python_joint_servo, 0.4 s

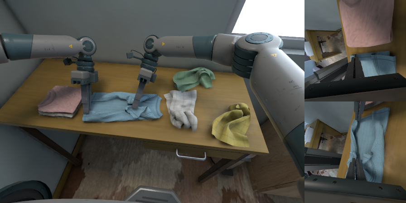R joints 85 2 -105 69 -46 78 -34, 497 131 877, -62 26 -74, 78 9 -62, 4. L joints 90 49 -109 97 -65 98 -45, 451 334 874, -63 0 -78, 78 0 -63, 3. Torso joints 691. Base. Head 7 53. Camera 131 11 1408, 60 7 -80, 12 -99 0
right.servo_j([1.490, 0.036, -1.835, 1.204, -0.798, 1.366, -0.585])
right.gripper.move(0.004)
left.servo_j([1.563, 0.864, -1.911, 1.691, -1.134, 1.703, -0.788])
left.gripper.move(0.003)
torso.move(0.691)
base.move(0.000, 0.000, 0.000)
head.move(0.122, 0.921)

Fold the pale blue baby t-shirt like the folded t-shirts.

right.servo_j([1.474, 0.021, -1.833, 1.156, -0.790, 1.395, -0.609])
right.gripper.move(0.005)
left.servo_j([1.554, 0.850, -1.913, 1.665, -1.124, 1.715, -0.798])
left.gripper.move(0.006)
head.move(0.120, 0.919)
